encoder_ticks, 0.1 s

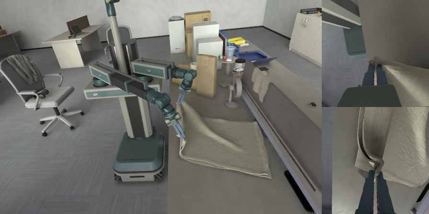R joints -44 172 168 12 -69 36, 609 439 126, 12 38 -92, -13 92 37, 5. L joints 56 6 7 1 -113 118, 231 436 126, -21 -34 -92, 7 93 -36, 5. Torso joints 606. Camera 1442 432 848, -84 -10 -53, -5 99 -10
1543,172,168,2180,1260,2457,5,2689,6,7,2059,761,3390,5,606

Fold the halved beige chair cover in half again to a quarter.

1531,170,165,2167,1266,2526,0,2702,6,7,2047,763,3436,0,606
